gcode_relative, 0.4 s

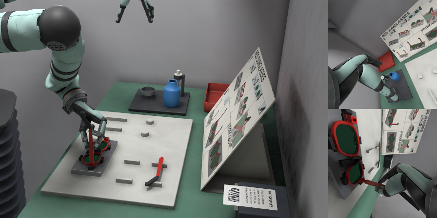R 403 -292 913, -17 -72 -68, 96 -27 5, 1, tips 13 29 104, 13 48 105, 6 38 52. L 558 34 1155, 0 0 -100, -100 0 0, 81, tips 13 10 103, 18 -89 104, 3 -90 105. Base. Camera 370 -1304 1472, 19 89 -41, 98 -20 3

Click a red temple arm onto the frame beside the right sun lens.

T1 G91 G1 X-0.3 Y-0.2 Z-4.0 A0.0 B-0.2 C-3.8 S0.4
T1 M100 (thumb) 2.6 18.9 -11.3
T1 M100 (index) 4.4 -17.6 -11.7
